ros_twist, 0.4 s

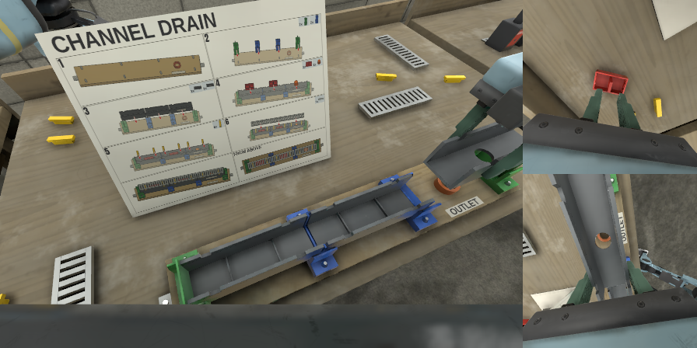R 423 -314 146, 0 0 -100, -93 -36 0, 56. L 685 377 75, -1 0 -100, -92 40 1, 28. Base. Head 0 56. Camera 206 0 413, 56 0 -83, 0 -100 0

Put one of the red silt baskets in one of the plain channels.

right_twist: {linear: {x: 0.004, y: -0.004, z: -0.061}, angular: {x: 0.00, y: 0.00, z: 0.00}}
right_gripper: {position: 0.048}
left_twist: {linear: {x: -0.004, y: -0.019, z: -0.111}, angular: {x: 0.00, y: -0.02, z: -0.02}}
left_gripper: {position: 0.000}
cmd_vel: {linear: {x: 0.000, y: 0.000}, angular: {z: 0.000}}
head: {pan: 0.00, tilt: 0.00}
